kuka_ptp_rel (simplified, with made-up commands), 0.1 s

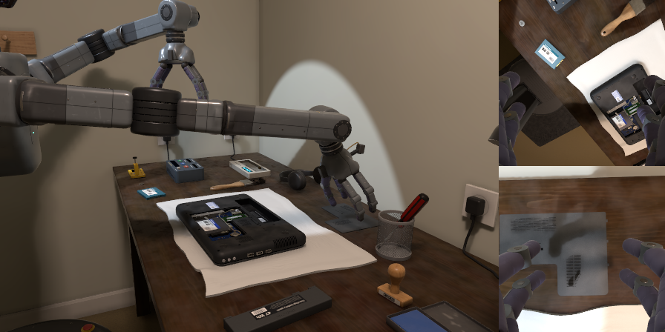R joints 84 23 -96 17 -81 59 -97, 933 -352 812, 41 0 -91, 0 -100 0, 103, tips 22 -61 176, 22 61 176, -22 61 176, -22 -61 176. L joints 119 39 -99 92 -67 100 17, 550 81 1093, 0 1 -100, 82 -58 0, 151, tips 22 88 176, 22 -88 176, -22 -88 176, -22 88 176. Torso joints 522. Camera 264 -1191 1194, 38 89 -25, 92 -39 -1

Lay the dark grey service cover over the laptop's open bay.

R: PTP_REL {A1 -0.67, A2 -0.47, A3 0.15, A4 -0.85, A5 0.21, A6 -0.53, A7 -0.49}
R: GRIP(103.2)
L: PTP_REL {A1 0.02, A2 0.04, A3 0.01, A4 0.06, A5 0.00, A6 0.00, A7 0.02}
